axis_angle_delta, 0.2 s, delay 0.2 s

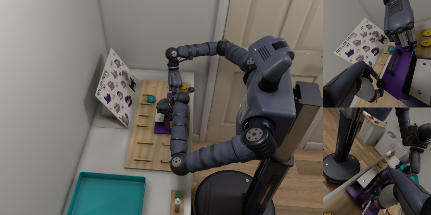R 453 -259 966, 0 1 -100, -38 92 1, 24, tips 16 26 125, 23 65 126, 7 64 125, -10 40 66, -21 39 59. L 484 -85 968, 0 -1 -100, -87 50 -1, 14, tips 14 -25 124, 15 -65 126, 6 -43 74, -10 -40 66, -21 -39 60. Base. Camera 293 947 2147, 14 -67 -73, -98 -20 0

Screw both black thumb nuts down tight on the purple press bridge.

right position: 0.0 0.0 -0.1; rotation: -0.05 0.05 -1.00 6.5; gripper: 0.6; thumb: 0.0 1.0 -0.3; index: 0.0 -0.6 -0.1; middle: 0.0 -0.5 -0.2; ring: 0.0 0.0 -0.1; little: -0.1 0.0 -0.1
left position: 0.0 -0.1 -0.1; rotation: 0.04 0.00 -1.00 6.5; gripper: 0.0; thumb: 0.2 -1.0 -0.2; index: 0.1 1.1 -0.3; middle: 0.0 0.0 -0.2; ring: 0.0 0.0 -0.2; little: 0.0 0.0 -0.2
base: 0.0 0.0 0.0
